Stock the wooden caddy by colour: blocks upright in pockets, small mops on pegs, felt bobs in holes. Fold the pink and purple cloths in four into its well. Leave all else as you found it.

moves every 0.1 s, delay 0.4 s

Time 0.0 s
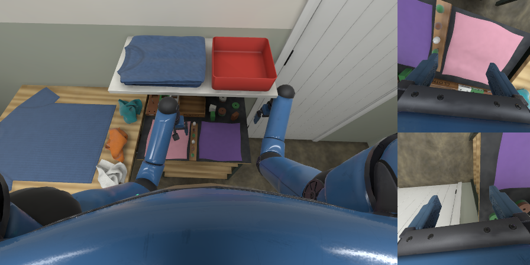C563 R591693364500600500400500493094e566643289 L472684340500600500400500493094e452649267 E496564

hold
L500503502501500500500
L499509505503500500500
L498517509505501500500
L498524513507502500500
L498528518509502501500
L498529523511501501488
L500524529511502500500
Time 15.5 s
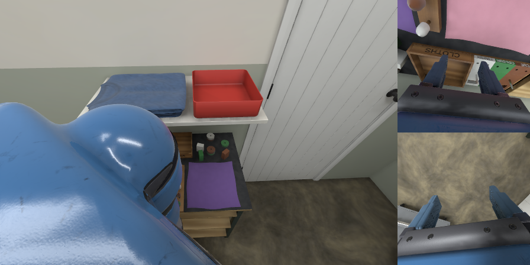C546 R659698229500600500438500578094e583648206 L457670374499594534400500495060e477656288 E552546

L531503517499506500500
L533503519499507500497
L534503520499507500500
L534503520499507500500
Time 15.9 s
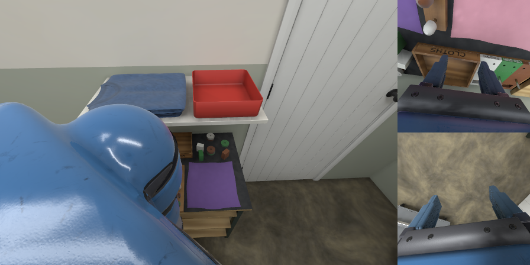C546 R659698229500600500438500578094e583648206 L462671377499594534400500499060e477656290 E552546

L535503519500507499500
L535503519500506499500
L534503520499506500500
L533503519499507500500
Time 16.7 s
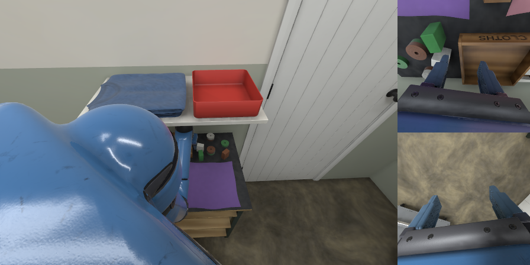C546 R659698228500600500438500578094e583648206 L493674395505595530402499519057e482652307 E552546

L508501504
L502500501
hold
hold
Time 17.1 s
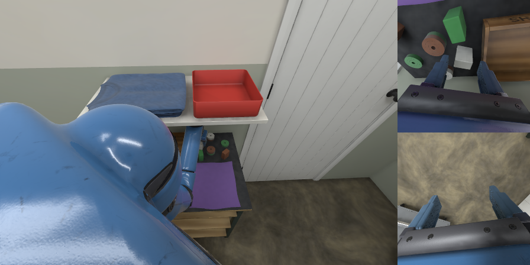C546 R659698228500600500438500578094e583648206 L504675401508596529404500526057e485650312 E552546

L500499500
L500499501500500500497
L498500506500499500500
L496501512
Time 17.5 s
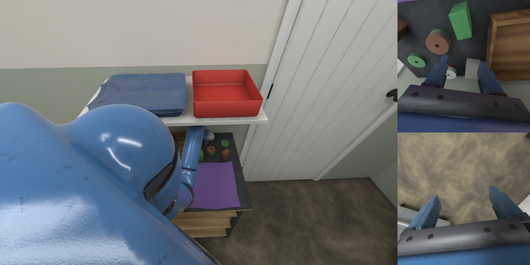C546 R659698228500600500438500578094e583648206 L506675402508595529404500528057e486650313 E552546

L495501518500498500500
L494501522500498500496
L493501524500498500500
L493500522500498500500
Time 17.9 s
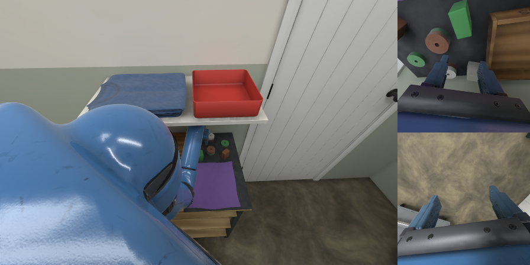C546 R659698228500600500438500578094e583648206 L505675403508595529404500527054e486650314 E552546

L495500518
L497500512500499500500
L498500505
L499499501
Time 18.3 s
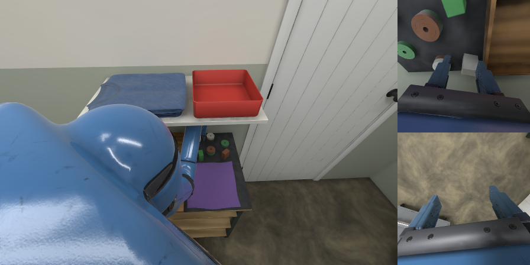C546 R659698228500600500438500578094e583648206 L503676412507596528403500525050e486646321 E552546

hold
hold
hold
hold
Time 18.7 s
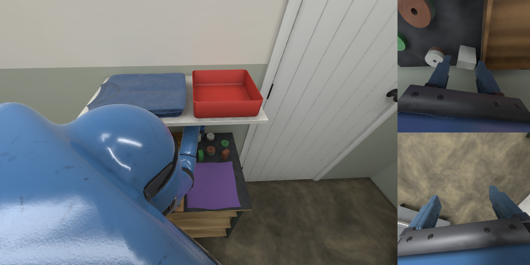C546 R659698228500600500438500578094e583648206 L501676418507596528403500523050e486644325 E552546

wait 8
L500500502
L500501505500501500497
L500501507
L499501508500501500500
L499503509500502500497
L500504510501503500500
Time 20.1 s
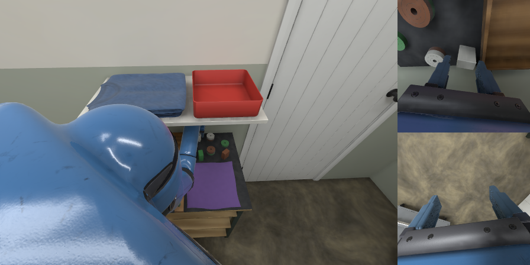C546 R659698228500600500438500578094e583648206 L501676418507596529403500523050e486644326 E552546

L500507507
L500510503
L500510501
L500509500
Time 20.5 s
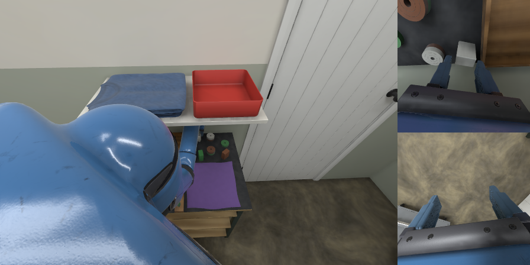C546 R659698228500600500438500578094e583648206 L501677421508596528403500525046e486642329 E552546

L500507500
L500505499
L500503500
L500501500
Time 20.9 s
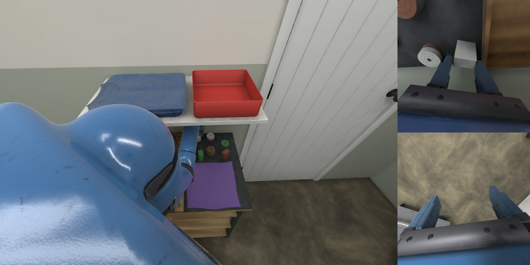C546 R659698228500600500438500578094e583648206 L501681424508595529404500527046e486642329 E552546

hold
hold
L500499500500500500492
hold
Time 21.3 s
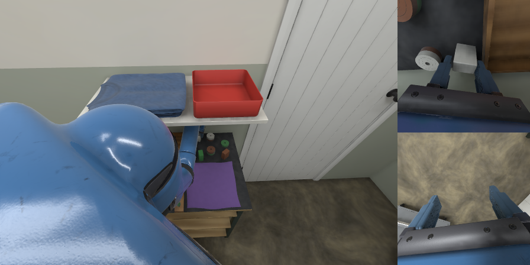C546 R659698228500600500438500578094e583648206 L501684424508595529404500527046e486642329 E552546

hold
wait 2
L500500500500500500492
hold
hold
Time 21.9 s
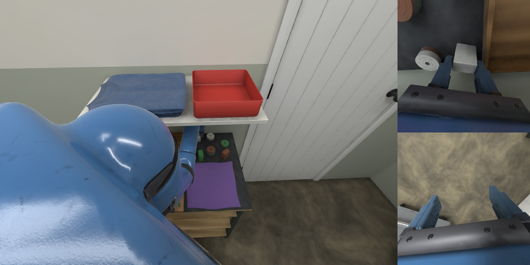C546 R659698228500600500438500578094e583648206 L501683424508595529404500527040e486642329 E552546

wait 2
L500493500
L500485500
L500475500
L498469499
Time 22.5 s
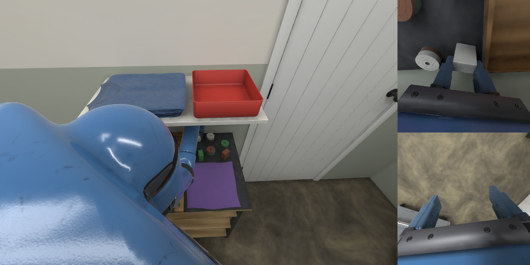C546 R659698229500600500438500578094e583648206 L501684424508595529404500527039e486642329 E552546

L487471499500498500500
L475478500499496500500
L465488500499495500500
L460496499500494500500
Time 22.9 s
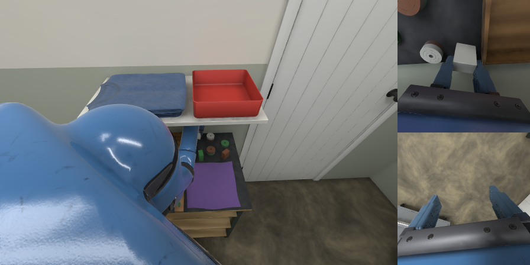C546 R659698228500600500438500578094e583648206 L501676423508595529404500527039e486641330 E552546

L458500498500494500500
L458499499500494500500
L458499499500494501500
L458499499500494501500
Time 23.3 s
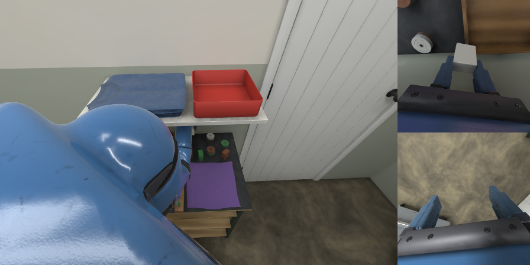C546 R659698229500600500438500578094e583648206 L489668423506596529402500521039e482640332 E552546

L458499499500494500500
L459499499500494500500
L459499499500493500500
L459499499500493500500
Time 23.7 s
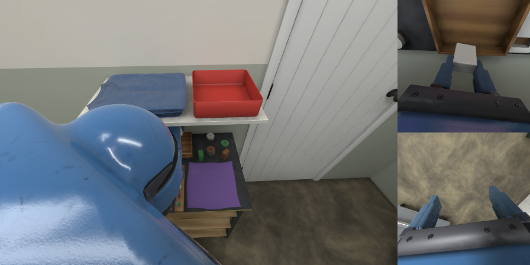C546 R659698228500600500438500578094e583648206 L471668423503596529401500512039e476640331 E552546

L462499499500495501500
L466499499500495501500
L474500499500496500500
L482499499500497500500
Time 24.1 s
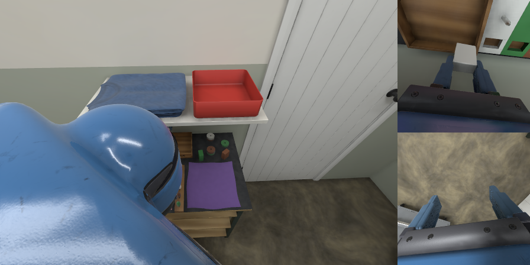C546 R659698228500600500438500578094e583648206 L452668422501596529400500502039e469639332 E552546

L490499499
hold
hold
hold
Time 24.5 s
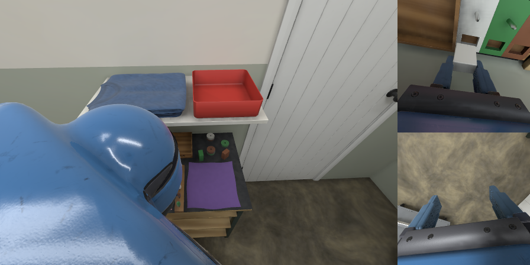C546 R659698228500600500438500578094e583648206 L439668422499596529400500496039e463638333 E552546

hold
L500501500
L500504500
L500507500
L500509501501500500500
